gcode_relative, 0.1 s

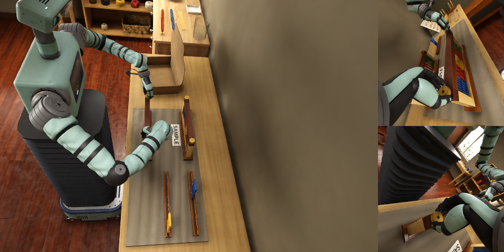R 364 -103 985, -1 -1 -100, -55 84 0, 19, tips 12 24 104, 20 56 105, 5 55 105. L 361 206 984, 0 1 -100, -55 83 1, 19, tips 14 -24 104, 20 -55 105, 5 -56 105. Base. Camera 353 -841 2058, 17 60 -78, 99 -9 14

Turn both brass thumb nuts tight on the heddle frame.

T1 G91 G1 X0.0 Y0.0 Z0.0 A-0.1 B-0.4 C-11.8 S3.7
T1 M100 (thumb) 0.3 -1.1 1.1
T1 M100 (index) 0.0 1.1 0.1
T2 G91 G1 X0.0 Y0.0 Z0.0 A0.3 B-0.2 C-11.3 S4.2
T2 M100 (thumb) -0.1 2.2 1.1
T2 M100 (index) -0.3 -1.1 1.0
T2 M100 (middle) 0.1 -0.9 0.1
